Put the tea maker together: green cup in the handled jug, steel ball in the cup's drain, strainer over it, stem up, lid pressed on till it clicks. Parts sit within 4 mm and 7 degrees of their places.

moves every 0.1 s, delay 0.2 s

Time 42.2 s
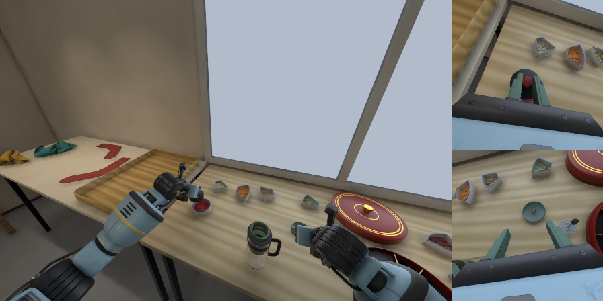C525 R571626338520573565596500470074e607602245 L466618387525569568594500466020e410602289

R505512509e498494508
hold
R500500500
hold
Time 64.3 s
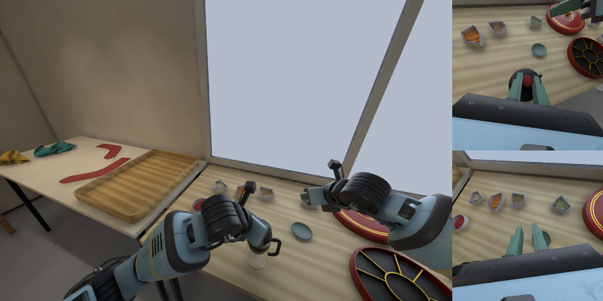C525 R572598353492571570599500511019e619570252 L527601329556569547564500423021e434607290

hold
hold
hold
hold
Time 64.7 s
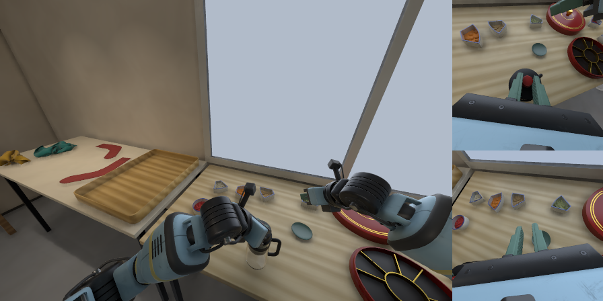C525 R572598353492571570599500511019e619571253 L527602329556568547564500423021e433607290

L500501500499500500522
hold
hold
hold
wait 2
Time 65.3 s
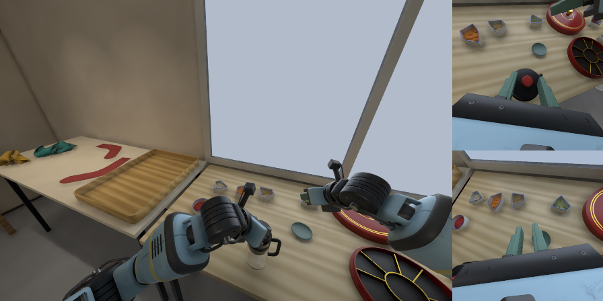C525 R572598353492571570599500511019e619571252 L527602329556569546564500423043e433607290

L496493496500500500537
L489485492
L480478489
L472475488
L465477490
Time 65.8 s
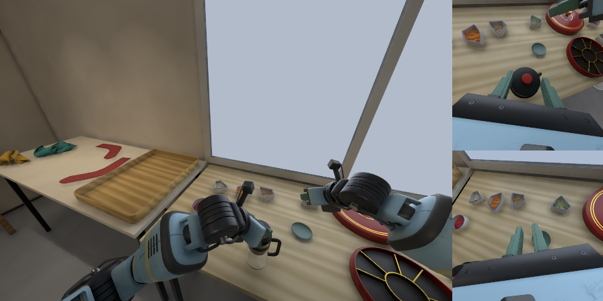C525 R572598353492571570599500511019e619571252 L524598326556569546564500423071e431606291

L461481493
L459484494
L460485495e472497496
L468488496
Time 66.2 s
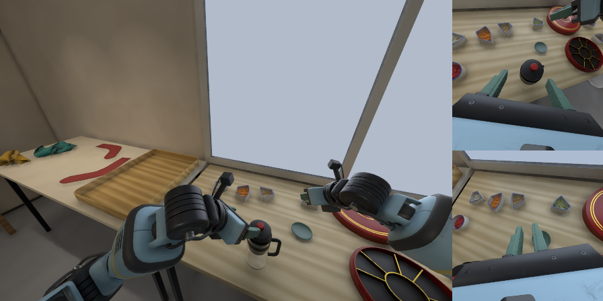C525 R572598353492571570599500511019e619571252 L508588322556569546564500423080e420603291

L478492497
L489496499
hold
hold
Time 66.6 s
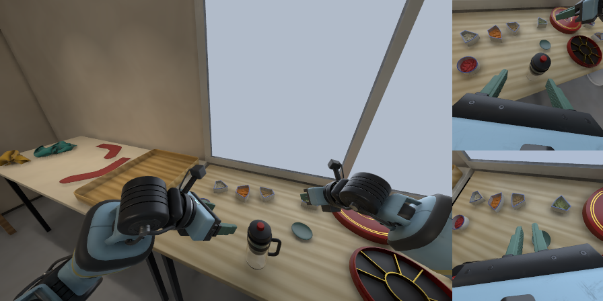C525 R572598353492571570599500511019e620571252 L496584321556569546564500423080e412602290

hold
hold
hold
hold
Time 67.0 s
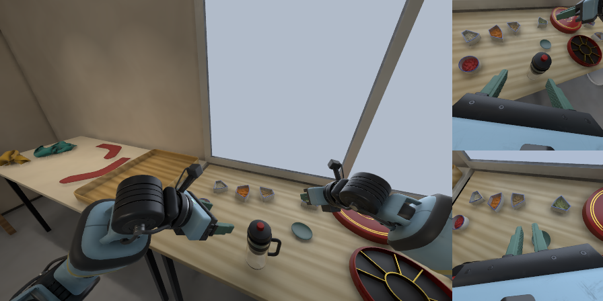C525 R572598353492571570599500511019e619571252 L496584321556569546564500423080e412602290

hold
hold
hold
hold
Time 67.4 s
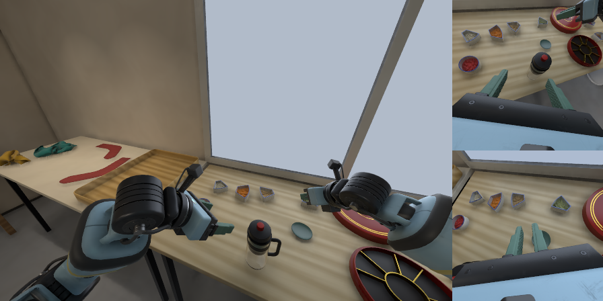C525 R572598353492571570599500511019e619571252 L496584321556569546564500423080e412602290

done
